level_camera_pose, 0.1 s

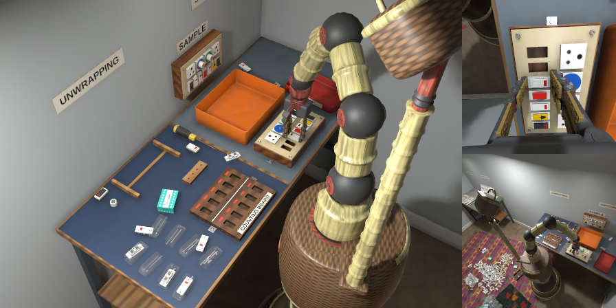R 241 1406 1346, 0 100 0, -83 0 56, 47. Base. Camera 1474, 0 75 66, 100 0 0
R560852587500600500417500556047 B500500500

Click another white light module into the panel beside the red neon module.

R560852586500600500417500556057
